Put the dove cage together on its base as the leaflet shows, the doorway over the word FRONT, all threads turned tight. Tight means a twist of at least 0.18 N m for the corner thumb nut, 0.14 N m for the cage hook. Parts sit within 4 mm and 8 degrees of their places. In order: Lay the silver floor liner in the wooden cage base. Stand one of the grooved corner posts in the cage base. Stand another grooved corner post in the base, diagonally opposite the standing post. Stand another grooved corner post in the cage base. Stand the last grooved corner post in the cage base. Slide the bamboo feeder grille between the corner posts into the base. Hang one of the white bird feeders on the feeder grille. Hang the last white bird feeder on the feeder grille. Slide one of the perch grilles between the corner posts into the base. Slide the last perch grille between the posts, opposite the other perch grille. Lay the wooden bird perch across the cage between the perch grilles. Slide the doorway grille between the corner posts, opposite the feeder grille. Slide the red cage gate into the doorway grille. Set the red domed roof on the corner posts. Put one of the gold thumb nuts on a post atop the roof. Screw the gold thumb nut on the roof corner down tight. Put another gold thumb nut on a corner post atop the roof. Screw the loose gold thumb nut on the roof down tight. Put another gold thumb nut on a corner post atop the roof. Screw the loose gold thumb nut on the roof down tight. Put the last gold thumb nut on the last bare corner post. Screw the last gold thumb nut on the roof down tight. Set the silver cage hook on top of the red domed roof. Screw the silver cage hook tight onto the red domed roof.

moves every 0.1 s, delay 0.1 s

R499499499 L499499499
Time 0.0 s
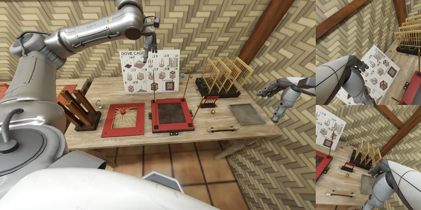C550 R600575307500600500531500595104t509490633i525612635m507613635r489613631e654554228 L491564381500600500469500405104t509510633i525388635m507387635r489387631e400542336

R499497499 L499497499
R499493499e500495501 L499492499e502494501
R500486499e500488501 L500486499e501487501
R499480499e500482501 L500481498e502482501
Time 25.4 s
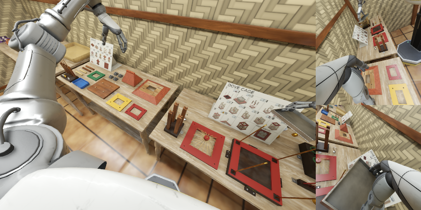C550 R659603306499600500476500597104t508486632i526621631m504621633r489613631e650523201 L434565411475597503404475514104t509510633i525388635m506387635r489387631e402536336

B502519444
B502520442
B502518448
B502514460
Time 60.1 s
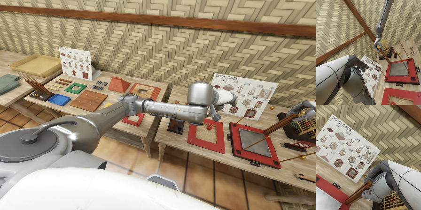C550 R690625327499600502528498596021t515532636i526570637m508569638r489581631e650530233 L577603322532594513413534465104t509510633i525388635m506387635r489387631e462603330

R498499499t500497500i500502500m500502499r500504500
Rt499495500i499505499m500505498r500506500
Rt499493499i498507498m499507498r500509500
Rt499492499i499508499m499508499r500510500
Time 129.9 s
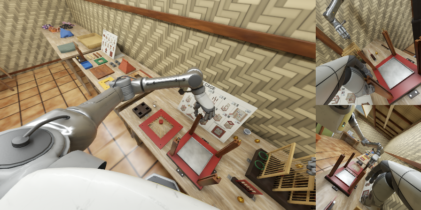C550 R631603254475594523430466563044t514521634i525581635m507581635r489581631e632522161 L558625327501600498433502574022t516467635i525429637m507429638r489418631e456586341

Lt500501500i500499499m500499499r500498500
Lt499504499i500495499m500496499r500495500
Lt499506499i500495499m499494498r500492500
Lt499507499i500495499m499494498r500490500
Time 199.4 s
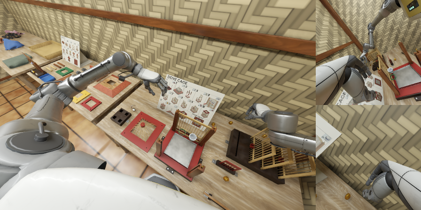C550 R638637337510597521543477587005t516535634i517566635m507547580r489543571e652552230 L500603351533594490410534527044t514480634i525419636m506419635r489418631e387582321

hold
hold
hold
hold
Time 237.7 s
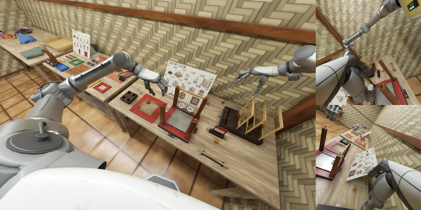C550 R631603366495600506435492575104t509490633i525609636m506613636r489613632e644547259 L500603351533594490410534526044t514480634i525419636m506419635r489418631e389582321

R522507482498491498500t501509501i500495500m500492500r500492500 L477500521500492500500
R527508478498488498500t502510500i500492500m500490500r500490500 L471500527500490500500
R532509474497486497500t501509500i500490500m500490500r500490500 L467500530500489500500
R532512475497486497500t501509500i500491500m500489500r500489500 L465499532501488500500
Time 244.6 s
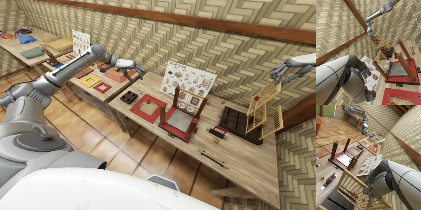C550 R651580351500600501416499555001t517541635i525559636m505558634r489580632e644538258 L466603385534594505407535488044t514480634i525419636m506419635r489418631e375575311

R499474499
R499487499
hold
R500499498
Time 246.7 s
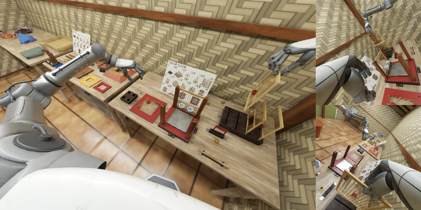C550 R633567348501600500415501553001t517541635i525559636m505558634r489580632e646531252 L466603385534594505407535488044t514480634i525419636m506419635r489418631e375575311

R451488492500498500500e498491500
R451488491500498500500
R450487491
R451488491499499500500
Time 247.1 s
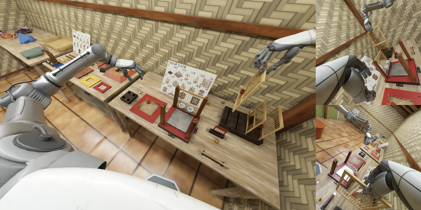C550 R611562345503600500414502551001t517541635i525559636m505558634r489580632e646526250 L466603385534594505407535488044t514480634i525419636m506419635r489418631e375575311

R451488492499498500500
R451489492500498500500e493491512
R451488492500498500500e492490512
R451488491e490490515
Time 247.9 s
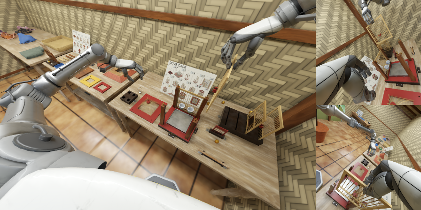C550 R569553338506600499412506547001t517541635i525559636m505558634r489580632e639518259 L466603385534594505407535488044t514480634i525419636m506419635r489418631e376575311

R486523496500499501500
R497525497
R501520498e502508501
R501511498
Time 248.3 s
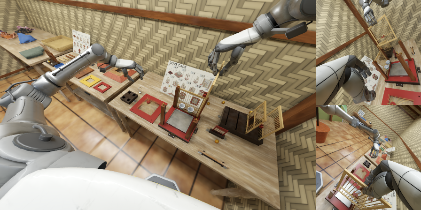C550 R561561337506600499411506546001t517541635i525559636m505558634r489580632e639521263 L466603385534594505407535488044t514480634i525419636m506419635r489418631e376575311

hold
hold
hold
hold
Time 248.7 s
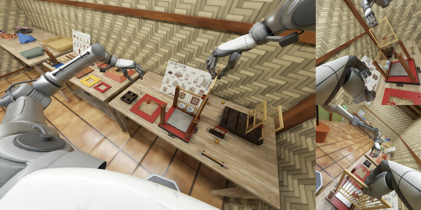C550 R560564337505600499411505546001t517541635i525559636m505558634r489580632e639522263 L466603385534594505407535488044t514480634i525419636m506419635r489418631e376575311

hold
hold
hold
hold
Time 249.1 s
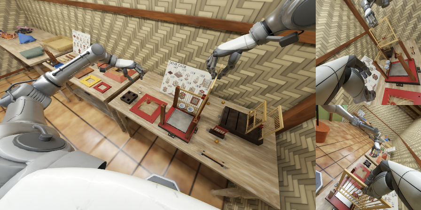C550 R560564337505600499411505546001t517541635i525559636m505558634r489580632e639522262 L466603385534594505407535488044t514480634i525419636m506419635r489418631e376575311

hold
hold
R502499498
hold
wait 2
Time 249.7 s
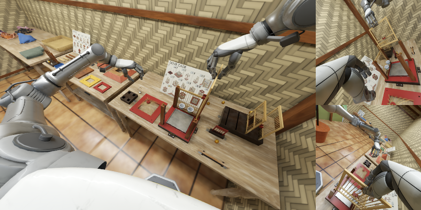C550 R561564337505600499411505546001t517541635i525559636m505558634r489580632e639522262 L466603385534594505407535488044t514480634i525419636m506419635r489418631e376575311

R504502499500501499500
R506504500
R505504499
R502504499
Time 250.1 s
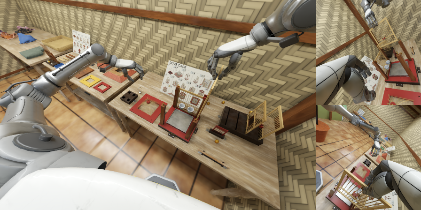C550 R562565337506600498412506547001t517541635i525559636m505558634r489580632e639522262 L466603385534594505407535488044t514480634i525419636m506419635r489418631e376575311

hold
hold
hold
R501499498
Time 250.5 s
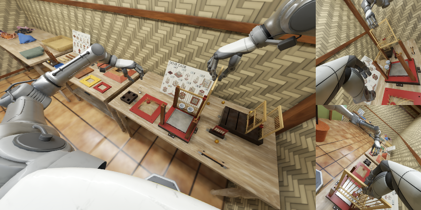C550 R562566338506600498412506547001t517541635i525559636m505558634r489580632e639523262 L466603385534594505407535488044t514480634i525419636m506419635r489418631e376575311

hold
hold
hold
hold
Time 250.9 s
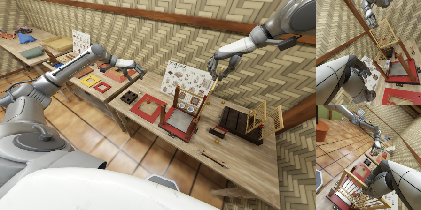C550 R562566337506600499412506547001t517541635i525559636m505558634r489580632e639523262 L466603385534594505407535488044t514480634i525419636m506419635r489418631e376575311

hold
R500500498
R499502497
R499504497
R500504497500501500500
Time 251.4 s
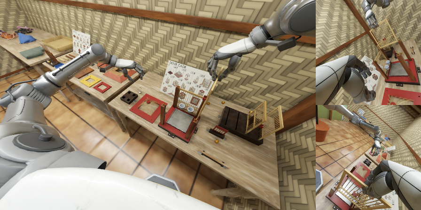C550 R562567337506600498412506547001t517541635i525559636m505558634r489580632e639523262 L466603385534594505407535488044t514480634i525419636m506419635r489418631e376575311

R500504497
R500504498
R500505498
R501505498
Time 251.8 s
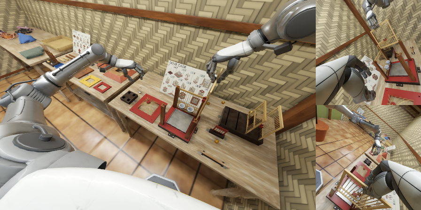C550 R562569337506600498412506547001t517541635i525559636m505558634r489580632e640524262 L466603385534594505407535488044t514480634i525419636m506419635r489418631e376575311

R501504498
hold
hold
hold
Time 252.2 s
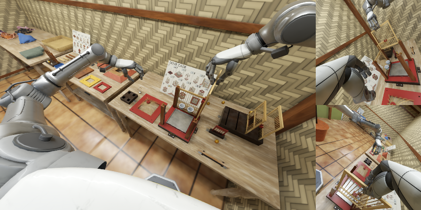C550 R562571337506600498412506547001t517541635i525559636m505558634r489580632e640525262 L466603385534594505407535488044t514480634i525419636m506419635r489418631e376575311

R502505502499500501500
R503511505497499502500
R504514505
R503516504498500501500
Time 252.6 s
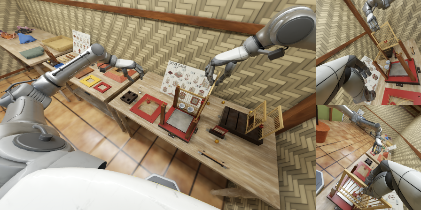C550 R562574338504600496412506547001t517541635i525559636m505558634r489580632e640527263 L466603385534594505407535488044t514480634i525419636m506419635r489418631e376575311

R502523501
R501532498e501513503
R501539498
R501542498
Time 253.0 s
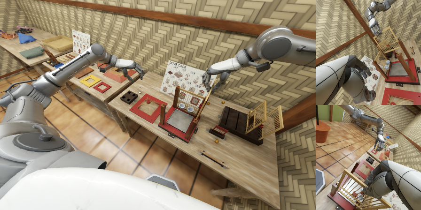C550 R563586339504600494412506547001t517541635i525559636m505558634r489580632e640532264 L466603385534594505407535488044t514480634i525419636m506419635r489418631e376575311

R500545498
R500545498
R501544498
R501541498e498523505
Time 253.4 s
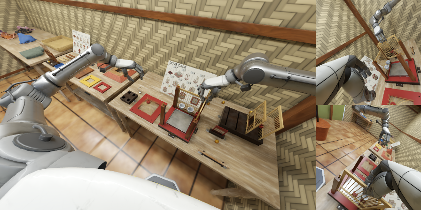C550 R563606339504600494412506547001t517541635i525559636m505558634r489580632e641542266 L466603385534594505407535488044t514480634i525419636m506419635r489418631e376575311

R500534498e499516504
R500525498e498513503
R500516499e498510503
R500509499e498507503
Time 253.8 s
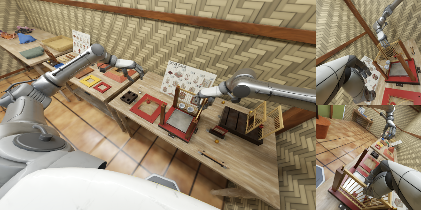C550 R563620339504600494412506547001t517541635i525559636m505558634r489580632e640549267 L466603385534594505407535488044t514480634i525419636m506419635r489418631e376575311

R501507498e499507501
R501506498
hold
hold
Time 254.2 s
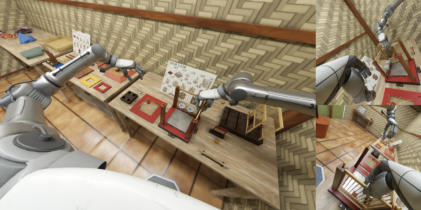C550 R563623339504600494412506547001t517541635i525559636m505557634r489580632e640552267 L466603385534594505407535488044t514480634i525419636m506419635r489418631e376575311

hold
R500501499t502512496i499494498m501499500
Rt501504499i500498499
R501501498t500499500i500501500m499500500
Rm499500499r500501500
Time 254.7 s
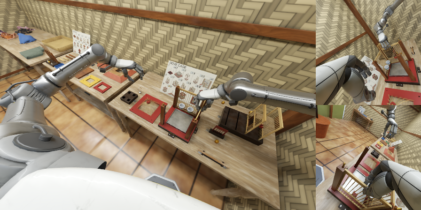C550 R563623339504600494412506547003t517540635i525560636m506558634r489580632e640552267 L466603385534594505407535488044t514480634i525419636m506419635r489418631e376575311

Ri500501500m499501499r500502500
Rt500500499i500501500r500502500
Rt500498500i500503500m500503500r500504500
Rt499493499i500506500m500507501r500506500
Rt499491499i500508499m501511501r500508500
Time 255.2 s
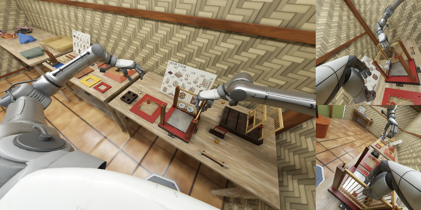C550 R563624339504600494412506547006t516539635i525562636m505560634r489582632e640552267 L466603385534594505407535488044t514480634i525419636m506419635r489418631e376575311

Rt499494499m501508501r500505500
Ri500503500r500501500
hold
Rt500501500r500498500
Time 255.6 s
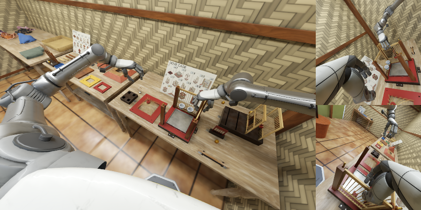C550 R563624339504600494412506547023t515531634i525570635m506570635r489589632e640552267 L466603385534594505407535488044t514480634i525419636m506419635r489418631e376575311

Rr500497500
Rr500497500
Rr500497500
Rr500497500
Rr500497500
Rr500497500
Rr500497500
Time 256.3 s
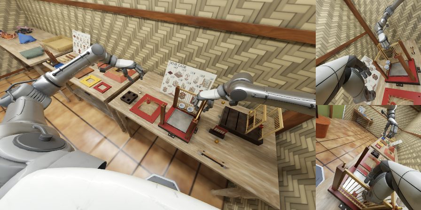C550 R563624339504600494412506547022t515532634i525569636m506570635r489583632e640552267 L466603385534594505407535488044t514480634i525419636m506419635r489418631e376575311

Rr500497500
R500498499t500499500i500501500m501501500
R500488499r500498500
R501477498r500498500
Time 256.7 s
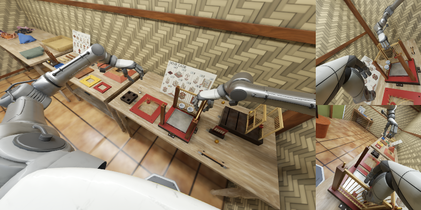C550 R563623339504600494412506547023t515531634i525570636m506571635r489580632e640552267 L466603385534594505407535488044t514480634i525419636m506419635r489418631e376575311

R506470498500504500500r500498500
R512469498500509500500r500498500
R523479497500517500500r500497500
R533491496501525500500r500497500
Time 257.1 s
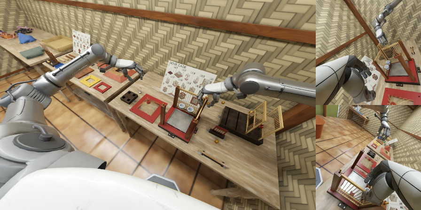C550 R567611339503600494417506555024t515531634i525570636m507571635r489577632e642546264 L466603385534594505407535488044t514480634i525419636m506419635r489418631e376575311

R539498495501530500500r500497500
R540500496501531500500r500497500
R539500496501531500500
R538500496501530500500r500498500
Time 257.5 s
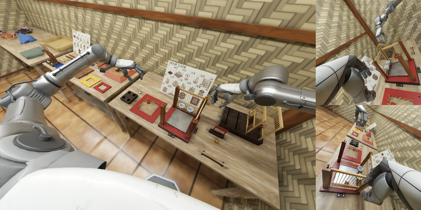C550 R583610338501600494449505586024t515531634i525570636m507571635r489573632e648545251 L466603385534594505407535488044t514480634i525419636m506419635r489418631e375575311

R539500496501530499500e507501479
R539500496501531499500
R539499496501531499500
R539499496501531499500
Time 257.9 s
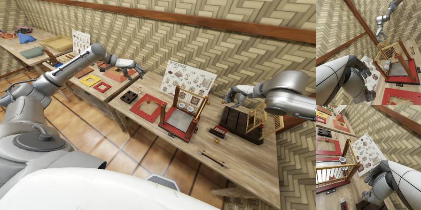C550 R600609337498600496493504600024t515531634i525570636m507571635r489572632e652545240 L466602385534594505407535488044t514480634i525419636m506419635r489418631e376575311

R539500496500531499500
R539500497500531499500
R539500497501531499500
R539499496501531499500e499501502
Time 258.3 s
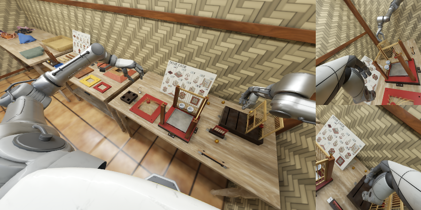C550 R619609336497600498545503589024t515531634i525570636m507571635r489572632e653546235 L466603385534594505407535488044t514480634i525419636m506419635r489418631e376575312

R539499496500531499500e499500505
R538500497499530499500e499501508
R538500497499531498500
R538499497499531498500
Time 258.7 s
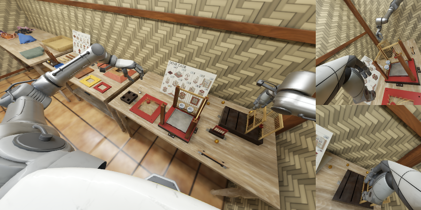C550 R634610335496600499576503564024t515531634i525570636m507571635r489572632e653546236 L466603385534594505407535488044t514480634i525419636m506419635r489418631e375575312

R538499497499531498500
R538500496499531499500
R538500496499531499500
R538499497499530499500e495504520
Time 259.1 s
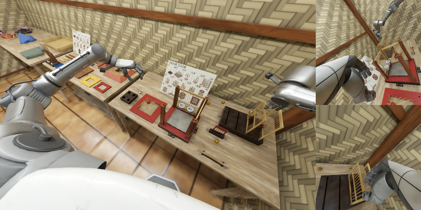C550 R651609334497600500597503522024t515531634i525570636m507571635r489572632e652548240 L466603385534594505407535488044t514480634i525419636m506419635r489418631e375575311

R538499497499531498500e493502523
R538500496499531498500
R538500497499531499500
R536501497499530499500
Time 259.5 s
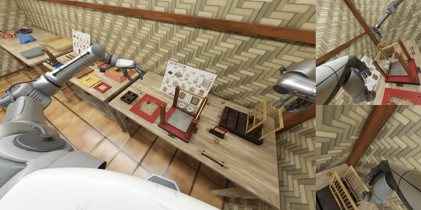C550 R668609332499600500597501476024t515531634i525570636m507571635r489572632e649549247 L466603385534594505407535488044t514480634i525419636m506419635r489418631e375575311

R528508497499524499500
R519516498499516499500
R510521498500509499500
R502521498
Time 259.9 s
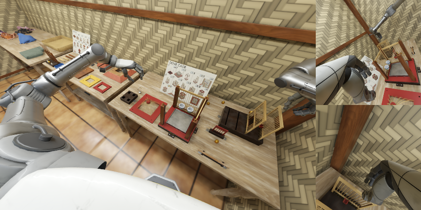C550 R680614332499600500584500446024t515531634i525570636m507571635r489572632e646554256 L466603385534594505407535488044t514480634i525419636m506419635r489418631e375575311

R499513498
R499503499
hold
hold
hold
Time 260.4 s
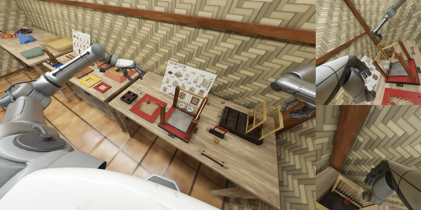C550 R680619332500600500584500445024t515531634i525570636m507571635r489572632e645557257 L466603385534594505407535488044t514480634i525419636m506419635r489418631e375575311

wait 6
R499499499
hold
hold
hold
R501506499
R502514499500499500500
